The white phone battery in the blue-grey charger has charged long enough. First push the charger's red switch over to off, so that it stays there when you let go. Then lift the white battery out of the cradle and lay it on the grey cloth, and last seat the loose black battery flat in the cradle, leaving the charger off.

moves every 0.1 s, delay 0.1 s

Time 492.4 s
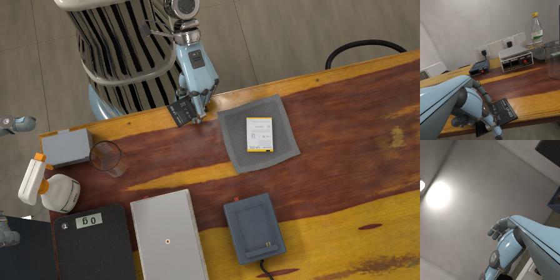C575 R444617271599488488488504401108t516523626i525655627m507655627r489656622l472656603e357575340 L487742338471594481452504588037t517453628i516369627m507431581r491437572l479439563e529684438

L498502501494498496500e489505507
L498502501494499497500
L499502501496499498500
hold
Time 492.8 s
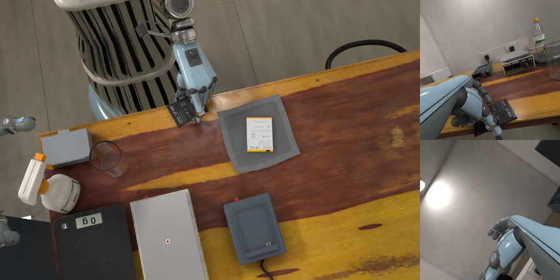C575 R444617271599488488488504401108t516523626i525655627m507655627r489656622l472656603e358575340 L486743338476593472451513586037t517453628i516369627m507431581r491437572l479439563e524686441

hold
Lt499495500i500506500
Lt499489499i500512500
Lt499489499
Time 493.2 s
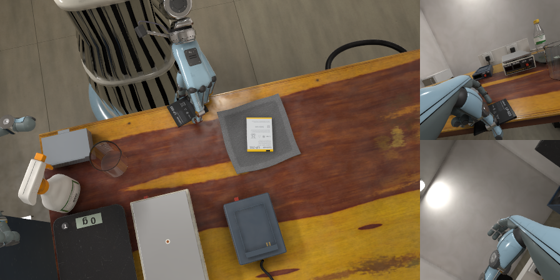C575 R444617271599488488488504401108t516523626i525655627m507655627r489656622l472656603e358575340 L487743338477593471450514586033t517451628i516372627m507431581r491437572l479439563e524686441

Lt499500500i500501500r500500499l501500499
Lt499501500i500503500m500501496r500500496l501500496
Li501505500
L500500500i501504500r500500496l501500496
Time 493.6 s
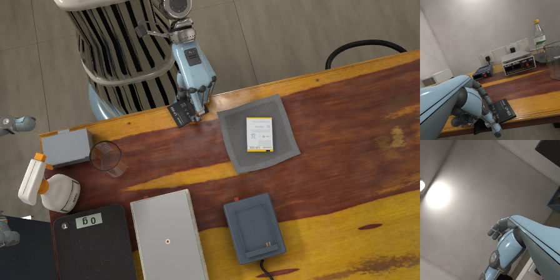C575 R444617271599488488488504401108t516523626i525655627m507655627r489656622l472656603e358575340 L487743338477593471450514586029t517448628i516375627m507431580r491437569l480439561e524686441

Lm501501496r500500496l501500497
Ll501500497
Lt500495500i500506500r499500496l500500497
Lm500501496r499500496l500500497
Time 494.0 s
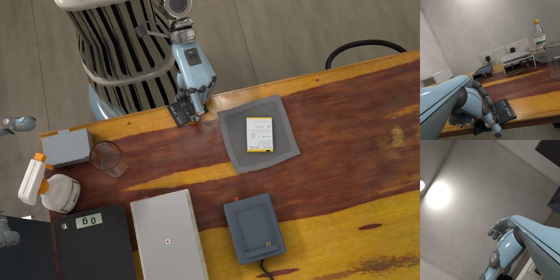C575 R444617271599488488488504401108t516523626i525655627m507655627r489656622l472656603e358575340 L487743338477593471450514586028t517448628i517376627m507431579r491438565l480439557e524686441

L500499500t499495500l500500497
L500494500r500500496l500500497
L501486498m501501496r500499497l500499497
L505475491500496501500
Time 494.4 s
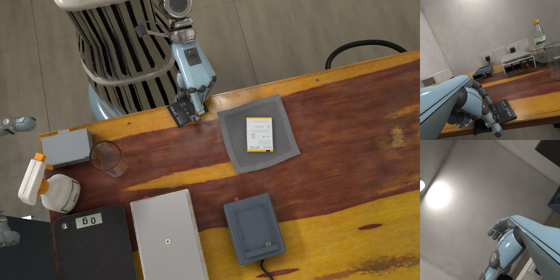C575 R444618271599488488488504401108t516523626i525655627m507655627r489656622l472656603e358575340 L487741338477593471450514586027t517447628i516376627m507431578r491438560l479439553e525685441

L509467483500492501500e501505487
L512464475501489501500m500501496r499498499l500499499
L515465468501486501500
L516473466501484501500
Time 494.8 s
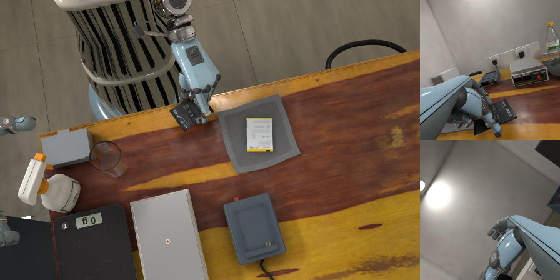C575 R444617271599488488488504401108t516523626i525655627m507655627r489656622l472656603e358574339 L491727329479593469439512578027t517447628i516376627m507431578r490437559l478437551e523690432

L517482466500483501500e479521460
L517490467500482501500e478518458
L516495468501481502500m501501496r500499499e475515458
L515498468501482502500e475512457
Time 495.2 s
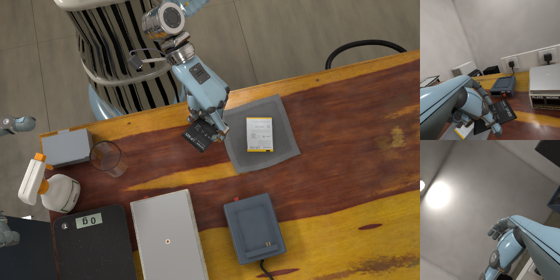C575 R444618271599488488488504401108t516523626i525655627m507655627r489656622l472656603e358574339 L499720314486593466420510559027t517447628i516376627m506432577r490436558l478437551e513699414

L515499468500482501500e476508457
L515499468500482501500e477503456
L516499469500482501500e479499455
L516499469501482501500e480495454
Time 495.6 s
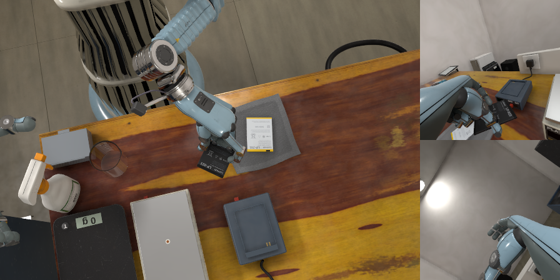C575 R444617271599488488488504401108t516523626i525655627m507655627r489656622l472656603e358574339 L507720299493593464406507535027t517447628i516376627m507432576r490435557l478437551e503700394

L516499468501482501500e481491453
L516501467500482501500e483487452
L517503466500482501500e485482451
L518505464500482501500
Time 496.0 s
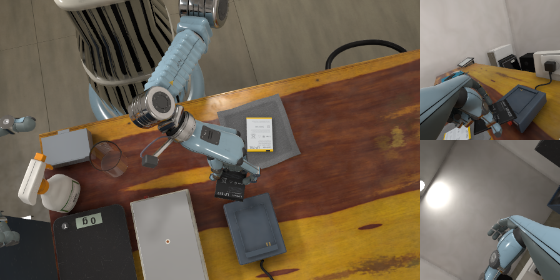C575 R444618271599488488488504401108t516523626i525655627m507655627r489656622l472656603e358574339 L514720285501593464400504507027t517447628i516376627m507432576r490435557l478437551e495695372

L519507463500482501500
L517509466500485501500
L516511469500488501500
L513510475500490501500
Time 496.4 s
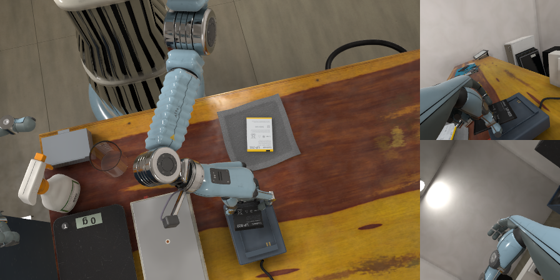C575 R444618270599488488488504401108t516523626i525655627m507655627r489656622l472656603e358574339 L522724269508594467402502482027t517447628i516376627m507432576r490435557l478437551e489679350

L510507483500493500500
L506504490499496500500
hold
hold
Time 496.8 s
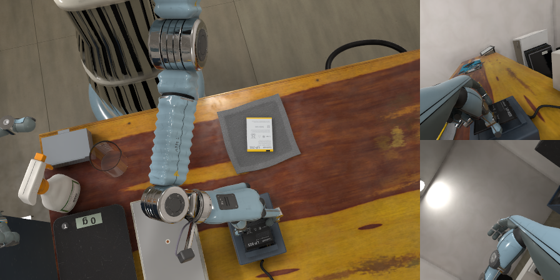C575 R444618271599488488488504401108t516523626i525655627m507655627r489656622l472656603e358574339 L525727263510594468404501473027t517447628i516376627m507432576r490435557l478437551e487667340

hold
Lt498496500m501501496
L501502500
L502506501
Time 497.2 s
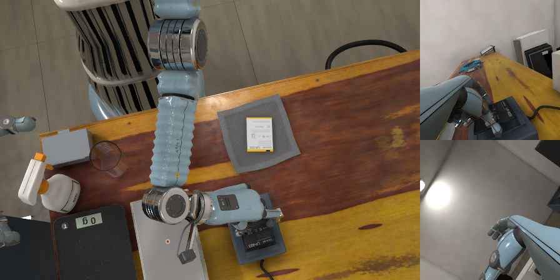C575 R444618271599488488488504401108t516523626i525655627m507655627r489656622l472656603e358574339 L526728263510594467404501473027t517447628i516376627m507432576r490435557l478437551e487667340

L502508501
L501508501
L500505501
L500502501501500500500
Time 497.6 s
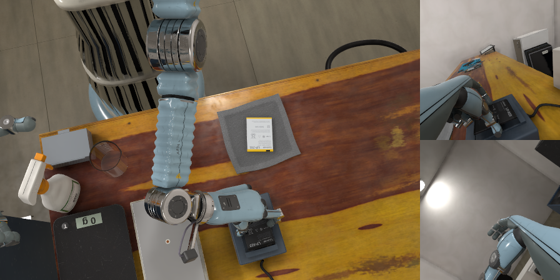C575 R444618271599488488488504401108t516523626i525655627m507655627r489656622l472656603e358574339 L526731263510594467404501473027t517447628i516376627m507432576r490435557l478437551e486666339

hold
hold
Lt498497500i501505500m500501497
Lt499499500i500502500m500500499
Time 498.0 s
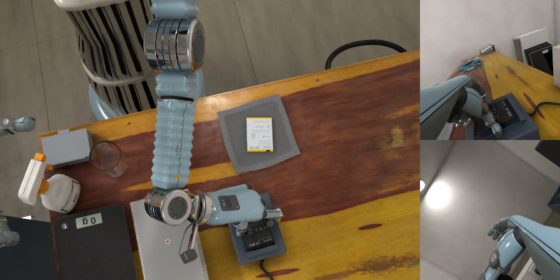C575 R444618271599488488488504401108t516523626i525655627m507655627r489656622l472656603e358574339 L526731263510594468404501473027t517447628i516376627m507432576r490435557l478437551e486665339

Lt500501500i500499500m500500499
Lt500503500i500497500m501500500
hold
Li500497500m500500499
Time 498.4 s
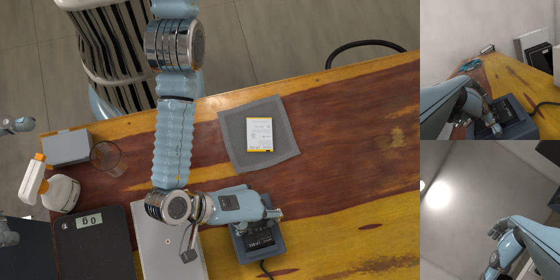C575 R444618271599488488488504401108t516523626i525655627m507655627r489656622l472656603e358574339 L526731263510594468404501473029t518449628i517375627m507432577r490435557l478437551e486665339

L500500500
Li499497500m500500499
Li499496500
hold
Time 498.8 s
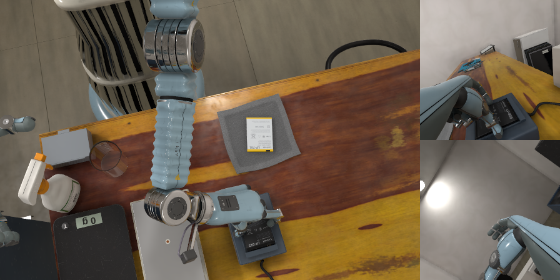C575 R444618271599488488488504401108t516523626i525655627m507655627r489656622l472656603e358574339 L526731263510594468404501473031t518450628i516374627m506432577r490435557l478437551e486664338

L501499501t499502500i500494500r501500500l499500500
L501496501i500494500
L500492500t499504500i500496500m501500500r500500502l500500502
L499489501i500499500m501500502r500501506l501500504
